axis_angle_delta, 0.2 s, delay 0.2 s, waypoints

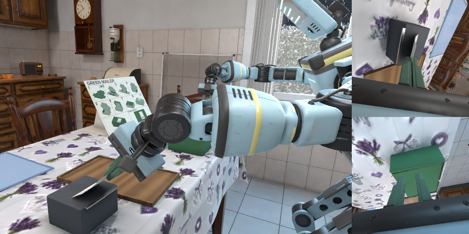R 615 -149 148, 4 49 -87, -100 8 0, 22. L 632 654 140, 70 -8 -70, 70 -6 71, 0. Base. Camera 334 1073 394, 33 -91 -24, -94 -35 3

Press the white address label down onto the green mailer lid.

right position: 0.0 0.0 0.0
left position: -1.8 -5.7 6.4; rotation: -0.16 0.98 -0.13 0.5; gripper: 0.0
base: 0.0 0.0 0.0
